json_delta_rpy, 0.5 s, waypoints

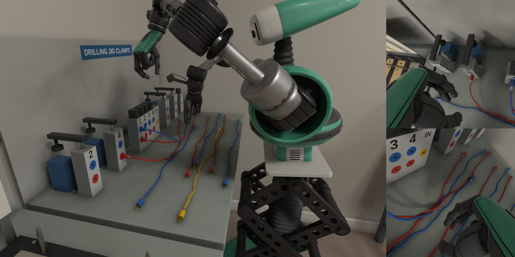R 399 -101 994, 3 24 -97, 30 -93 -22, 25, tips 15 27 124, 23 67 125, 6 67 125, -10 40 66, -21 39 59. L 482 61 1216, -15 -23 -96, -69 -67 27, 24, tips 15 -27 124, 24 -67 125, 7 -67 125, -10 -41 66, -21 -39 60. Base. Camera 138 804 1310, 24 -91 -35, -97 -25 0

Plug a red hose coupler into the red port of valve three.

{"right": {"position": {"x": -21.9, "y": 78.3, "z": -22.2}, "rotation": {"roll": -4.7, "pitch": -4.0, "yaw": 33.7}, "grip": 0.25, "thumb": {"thumb_x": -0.2, "thumb_y": -0.5, "thumb_z": -0.1}, "index": {"index_x": -0.3, "index_y": 0.1, "index_z": 0.2}, "middle": {"middle_x": -0.9, "middle_y": 0.7, "middle_z": 0.1}, "ring": {"ring_x": -0.1, "ring_y": 0.0, "ring_z": -0.2}, "little": {"little_x": 0.2, "little_y": 0.0, "little_z": 0.0}}, "left": {"position": {"x": 0.0, "y": -0.7, "z": 0.0}, "grip": 0.26, "thumb": {"thumb_x": 0.1, "thumb_y": 0.2, "thumb_z": 0.0}, "index": {"index_x": 0.1, "index_y": 0.2, "index_z": 0.1}, "middle": {"middle_x": 0.0, "middle_y": 0.4, "middle_z": 0.1}, "ring": {"ring_x": 0.0, "ring_y": 0.0, "ring_z": 0.2}, "little": {"little_x": -0.6, "little_y": 0.0, "little_z": 0.3}}, "base": {"forward": 0.0, "left": -0.1, "turn_left": 0.0}}
